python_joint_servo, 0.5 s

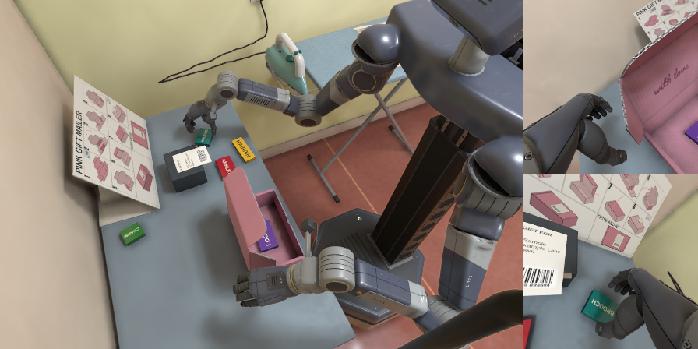R joints 55 39 -33 83 13 -79 14, 530 -485 55, 0 0 -100, 84 -55 0, 67, tips 15 6 124, 21 88 125, 4 88 125, -13 89 122, -27 91 109. L joints 44 49 -59 101 42 -72 20, 559 135 144, 13 -21 -97, -95 26 -18, 75, tips 14 -2 125, 21 -92 125, 4 -92 125, -13 -92 122, -27 -90 109. Torso joints 544. Base. Camera 629 385 954, -20 -55 -81, -92 38 -3
right.servo_j([0.956, 0.673, -0.571, 1.445, 0.225, -1.376, 0.236])
right.gripper.move(0.067)
right.move_thumb(0.015, 0.006, 0.124)
right.move_index(0.021, 0.088, 0.125)
right.move_middle(0.004, 0.088, 0.125)
right.move_ring(-0.013, 0.089, 0.122)
right.move_little(-0.027, 0.091, 0.109)
left.servo_j([0.766, 0.853, -1.033, 1.766, 0.736, -1.264, 0.356])
left.gripper.move(0.075)
left.move_thumb(0.014, -0.002, 0.125)
left.move_index(0.021, -0.092, 0.125)
left.move_middle(0.004, -0.092, 0.125)
left.move_ring(-0.013, -0.092, 0.122)
left.move_little(-0.027, -0.090, 0.109)
torso.move(0.544)
base.move(0.000, 0.000, 0.000)

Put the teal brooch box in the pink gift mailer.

right.servo_j([0.952, 0.674, -0.573, 1.445, 0.223, -1.376, 0.241])
right.gripper.move(0.068)
right.move_index(0.021, 0.087, 0.125)
right.move_middle(0.004, 0.089, 0.125)
left.servo_j([0.767, 0.854, -1.032, 1.762, 0.739, -1.262, 0.352])
left.move_thumb(0.015, -0.002, 0.125)
left.move_middle(0.004, -0.091, 0.125)
left.move_little(-0.027, -0.093, 0.108)
